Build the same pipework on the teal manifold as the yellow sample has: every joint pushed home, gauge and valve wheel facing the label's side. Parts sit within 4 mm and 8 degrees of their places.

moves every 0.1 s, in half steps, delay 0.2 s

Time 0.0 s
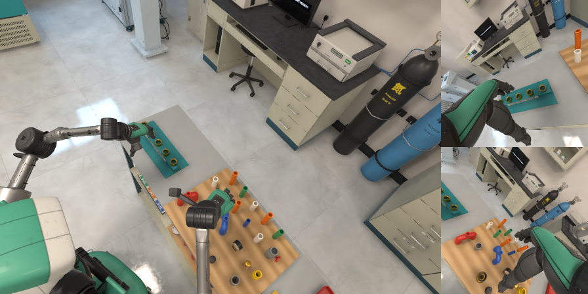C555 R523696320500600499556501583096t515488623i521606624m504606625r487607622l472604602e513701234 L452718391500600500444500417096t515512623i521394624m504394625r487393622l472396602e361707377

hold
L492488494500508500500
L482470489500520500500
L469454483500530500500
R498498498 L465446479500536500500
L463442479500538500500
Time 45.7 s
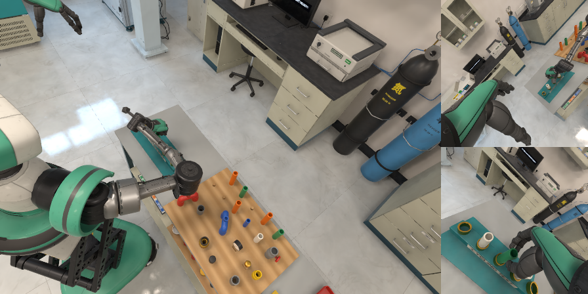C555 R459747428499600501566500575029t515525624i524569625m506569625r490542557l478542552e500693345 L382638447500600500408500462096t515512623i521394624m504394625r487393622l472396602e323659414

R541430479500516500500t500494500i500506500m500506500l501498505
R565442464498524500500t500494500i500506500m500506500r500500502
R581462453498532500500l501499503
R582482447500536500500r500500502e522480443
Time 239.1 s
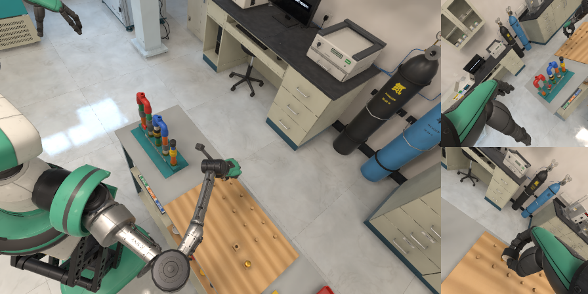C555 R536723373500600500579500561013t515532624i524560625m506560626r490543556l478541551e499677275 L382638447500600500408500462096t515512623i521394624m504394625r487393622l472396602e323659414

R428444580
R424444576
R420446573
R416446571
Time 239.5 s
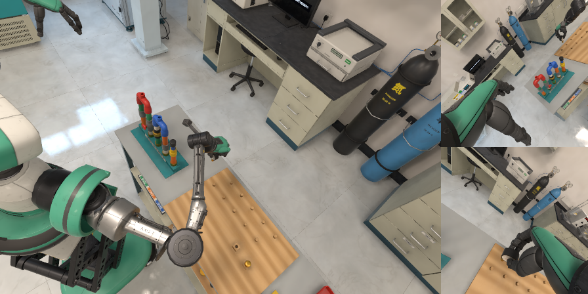C555 R522711389500600500579500562013t515532625i524560625m506560626r490543556l478542551e506677291 L382638447500600500408500462096t515512623i521394624m504394625r487393622l472396602e323659414

R414448567
R412448563500498500500
R408452561e501482602
R402456557e493478604
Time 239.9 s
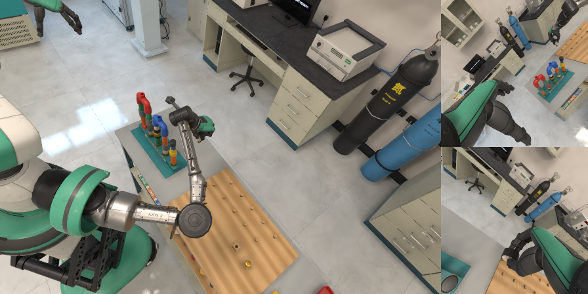C555 R505701403500600500578500562013t515532625i524560625m506560626r490543556l478542551e509675311 L382638447500600500408500462096t515512623i521394624m504394625r487393622l472396602e323659414

R400460553e485474603 Le500500500
R397468549e475476599
R399474545
R409486539
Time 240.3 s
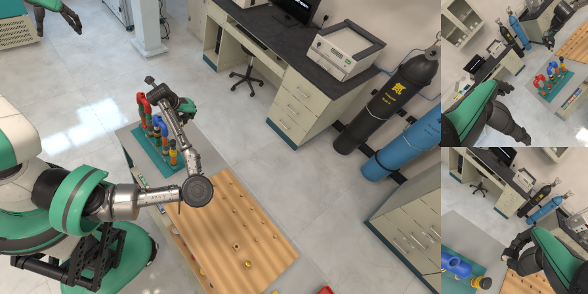C555 R485692415501600500578500562013t515532625i524560625m506560626r490543556l478542551e507670332 L382638447500600500408500462096t515512623i521394624m504394625r487393622l472396602e323659414

R423494530
R443506520t500512496i500495499e479480539
R466516509e489482516
R486514502
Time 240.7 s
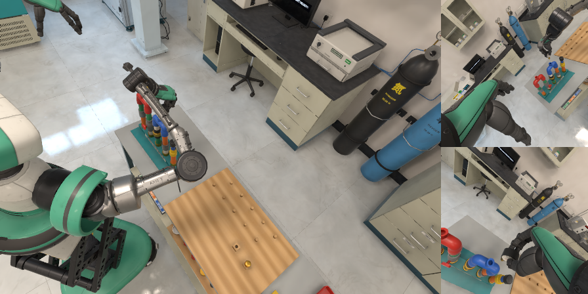C555 R468690422501600500578500563013t515532625i524560625m506560626r490543556l478542551e501667345 L382638447500600500408500462096t515512623i521394624m504394625r487393622l472396602e324659414

R496510500500498502500
hold
hold
hold
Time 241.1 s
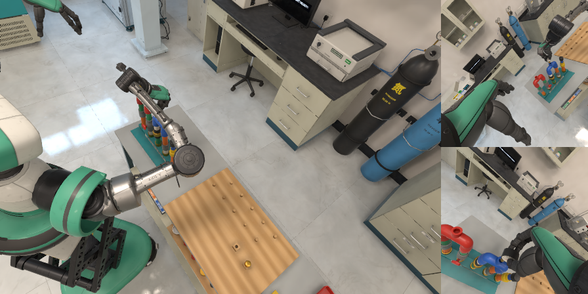C555 R465692423500600500578500563013t514532624i524560625m507560626r490543556l478542551e501666346 L382638447500600500408500462096t515512623i521394624m504394625r487393622l472396602e324659414

hold
R500502498500502498500
R500506496
R500510496502500496500
R500510496502500496500
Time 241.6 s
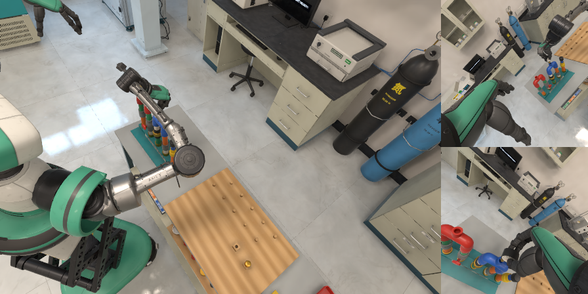C555 R465693423501600500578499562013t514532624i524560625m507560626r490543556l478542551e501666346 L382638447500600500408500462096t515512623i521394624m504394625r487393622l472396602e324659414

R500510498
R500510500
R500510500
R500512500
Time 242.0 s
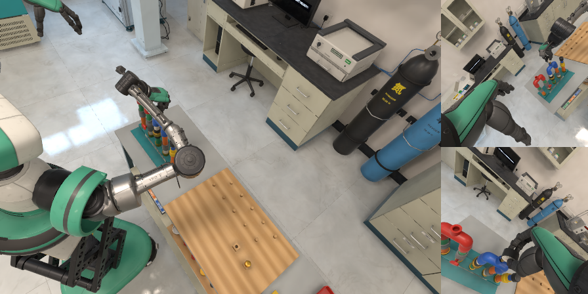C555 R465695423503600501578497562013t514532624i524560625m507560626r490543556l478542551e501667345 L382638447500600500408500462096t515512623i521394624m504394625r487393622l472396602e324659414

R500512498
R500512498
R500510500
R500510500
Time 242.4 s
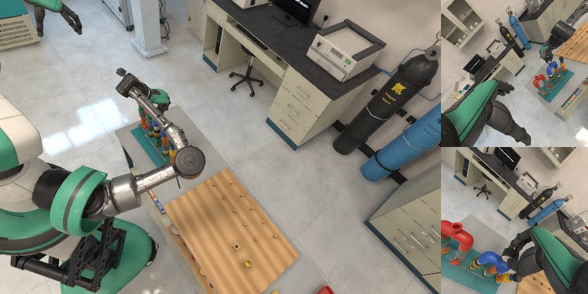C555 R465697422503600501578498562013t514532624i524560625m507560626r490543556l478542551e501668345 L382638447500600500408500462096t515512623i521394624m504394625r487393622l472396602e324659414

R500510500
R500510500
R500508500
R500500500500500500500
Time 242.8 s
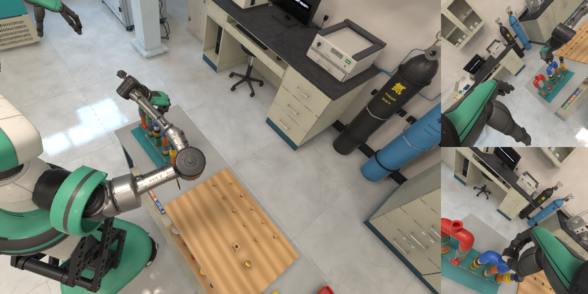C555 R465699423503600501578497562013t514532624i524560625m507560625r490543556l478542551e502669345 L382638447500600500408500462096t515512623i521394624m504394625r487393622l472396602e324659414

hold
R500500500
Rt502512497
hold
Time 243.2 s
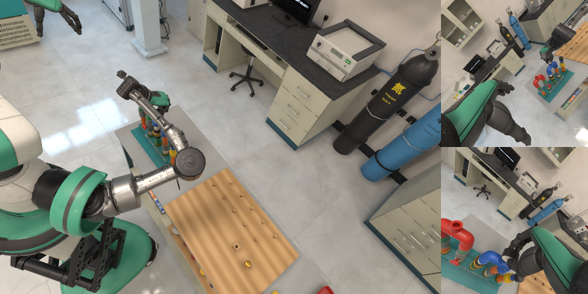C555 R465699423503600501578497562013t514532624i524560625m507560625r490543556l478542551e502669345 L382638447500600500408500462096t515512623i521394624m504394625r487393622l472396602e324660414

hold
R500498500t501511497i499496499m499494497
Rt500504499i499498500m500497499
Rt500499500i500501500m500501500
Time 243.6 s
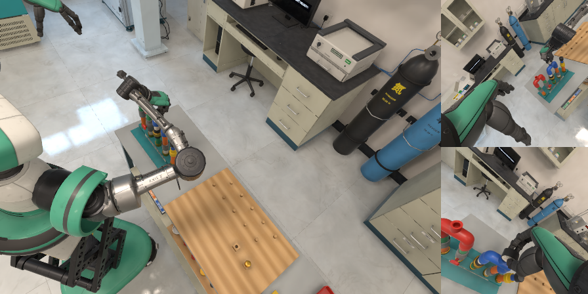C555 R465699423503600501578497562013t515531624i524560625m507560625r490543556l478542551e502669345 L382638447500600500408500462096t515512623i521394624m504394625r487393622l472396602e324659414

Rt500499500
Rt500499500i500502500m500502500
R500496500t500498500i500502500m500502500
R500482500t500495500i500505500m500505500
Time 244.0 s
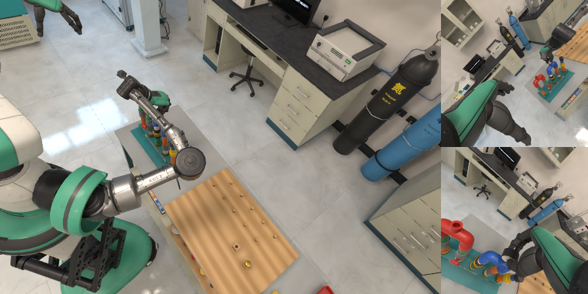C555 R465699423503600501578497562017t515530624i524561626m506561626r490543556l478542551e502669345 L382638447500600500408500462096t515512623i521394624m504394625r487393622l472396602e324659414

R500464498i500505500m500506500r500499502l500500503
R504442496t500498500r500498506l501498505e496472498
R516428490m500502500r500498504l501497505e496460490
R541430473500502500500t500496500i499505500m500505500r500498506l501498504e509470466
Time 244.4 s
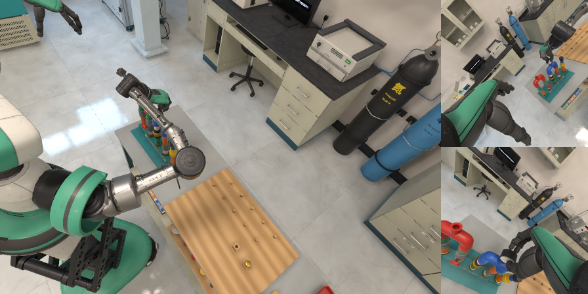C555 R465694423503600501578497562026t515525624i524566626m506567626r490543557l478542552e501666345 L382638447500600500408500462096t515512623i521394624m504394625r487393622l472396602e324659414

R567444454r500499505l500500503e522488439
R586474437500504500500l500500502
R594504431500506500500l500500502
R594526429498508500500r500500501
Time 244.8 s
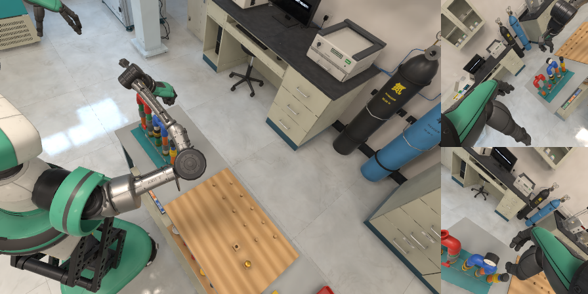C555 R474682416503600501579497562034t514522624i523571626m507572626r490540564l478539558e505663334 L382638447500600500408500462096t515512623i521394624m504394625r487393622l472396602e324660414

R590536429498508500500
R586542429498510500500
R584544427500512500500
R582546425500516500500
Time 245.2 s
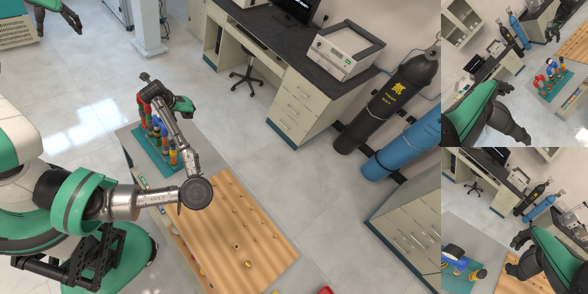C555 R493687402502600501582498557036t514521624i523572626m507572626r490540566l478539559e509671314 L383638447500600500408500462096t515512623i521394624m504394625r487393622l472396602e324660414

R580548423500518500500
R576550424500520500500
R574552424500520500500e477526413
R572552422498524500500e474526421
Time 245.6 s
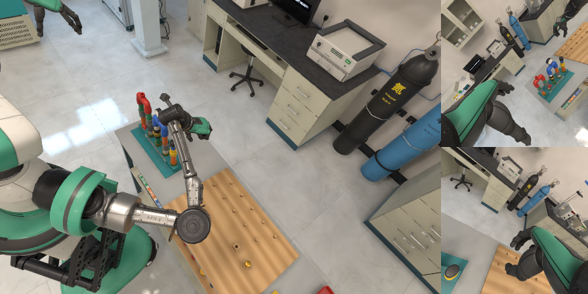C555 R512698385502600501589498546036t514521624i523572626m507572626r490540566l478539559e507677293 L382638447500600500408500462096t515512623i521394624m504394625r487393622l472396602e324659414

R572552420498526500500e470524425
R569552418500528500500e466518429
R567552416500530500500e464514435
R563552414500532500500e464512443
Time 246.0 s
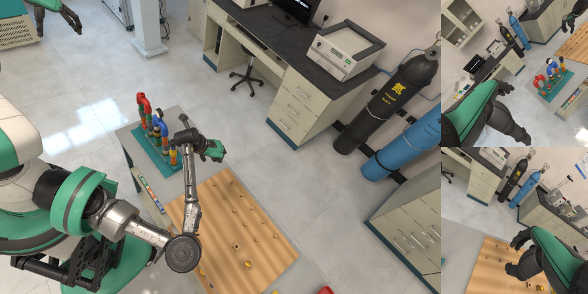C555 R524707371502600500595498532036t514521624i523572626m507572626r490540566l478539559e500682278 L382638447500600500408500462096t515512623i521394624m504394625r487393622l472396602e324660414

R561554414500534500500e464510449
R561554414500536500500e467510453
R559554412500536500500e467506461
R555554410498538500500e471504465
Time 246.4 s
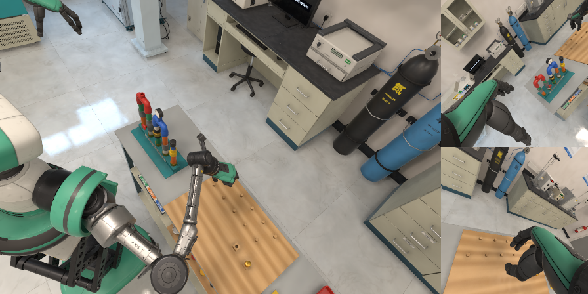C555 R537718353501600500599499510036t514521624i523572626m507572626r490540566l478539559e492684267 L382638447500600500408500462096t515512623i521394624m504394625r487393622l472396602e324659414

R553554408498540500500e475506473
R553554408500540500500
R551554406500540500500
R547552406500540500500
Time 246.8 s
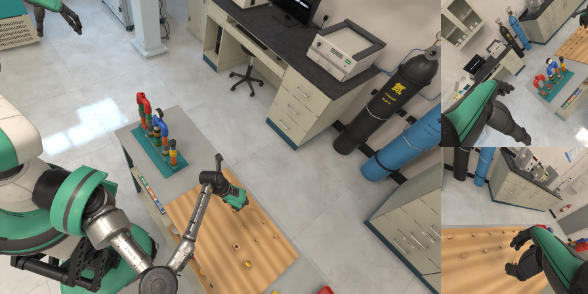C555 R549729335501600499599499483036t514521624i523572626m507572626r490540566l478539559e487686261 L382638447500600500408500462096t515512623i521394624m504394625r487393622l472396602e324660414

R545552407500540500500
R543554405500540500500
R541554403498540500500e494510494
R539550405498538500500e496514496
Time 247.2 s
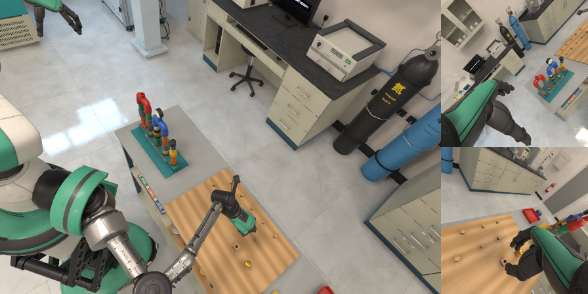C555 R559740316500600499590500456036t514521624i523572626m507572626r490540566l478539559e484686258 L382638447500600500408500462096t515512623i521394624m504394625r487393622l472396602e324659414

R535546411500536498500
R528538423500530498500
R522528437500522500500
R513524462500514500500
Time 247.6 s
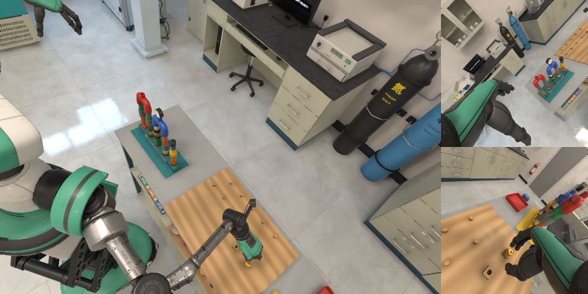C555 R567751295500600499574499433036t514521624i523572626m507572626r490540566l478539559e483688258 L383638447500600500408500462096t515512623i521394624m504394625r487393622l472396602e324660414

R505524482
R502516496
hold
hold
